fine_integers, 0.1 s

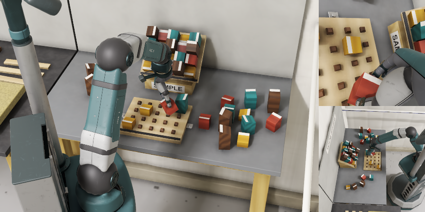R 367 392 96, 17 -44 -88, 1 90 -44, 22, tips 16 21 124, 15 71 125, 7 45 63. Base. Camera 52 -913 1270, 16 73 -66, 97 -25 -4
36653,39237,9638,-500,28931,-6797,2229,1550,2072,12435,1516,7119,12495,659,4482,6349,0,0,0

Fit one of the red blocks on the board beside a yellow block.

35248,41933,9910,4097,29742,-4505,687,1640,3732,12109,1704,5597,12135,661,4484,6340,-2,0,0
